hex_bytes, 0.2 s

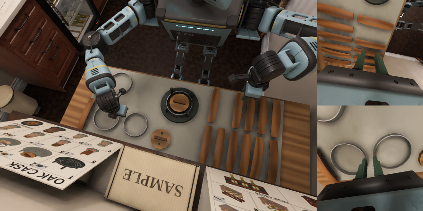R -293 838 277, -6 100 3, 96 6 -27, 18. L 286 696 301, 0 100 0, 28 0 96, 28. Base. Camera 929, -10 93 35, 99 11 0

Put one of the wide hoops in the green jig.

76B72A82C8517FF801D65800800800800800800BF3800800800
